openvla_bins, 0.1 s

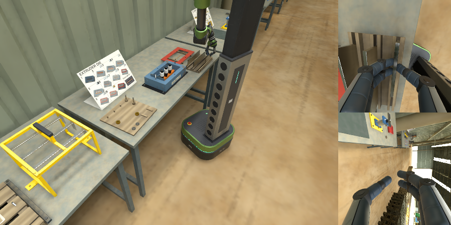R 794 -988 1946, 47 -30 83, 18 -89 -42, 12, tips 0 -15 146, 12 14 147, -12 14 146. L 394 -567 1955, -8 70 71, 84 43 -33, 2, tips 0 11 144, 12 -8 146, -12 -8 146. Base. Camera 1846, 1 -73 -68

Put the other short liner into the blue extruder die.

128 128 128 128 128 128 24 128 128 128 128 128 128 128 128 128 127 119 118 129 123 123 0 128 128 128 128 128 128 128 128 128 128 128 128
